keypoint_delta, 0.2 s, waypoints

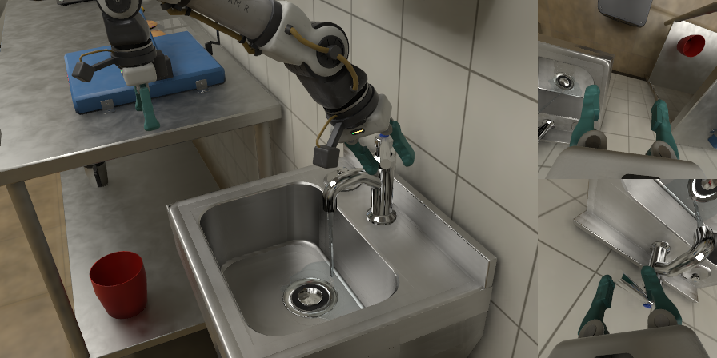R 132 382 643, 49 87 9, -82 42 39, 38. L -234 370 824, 0 100 0, -36 0 93, 72. Camera 1457, -4 53 85, 100 8 0

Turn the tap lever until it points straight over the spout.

R481501506496502491505496510 L500500499
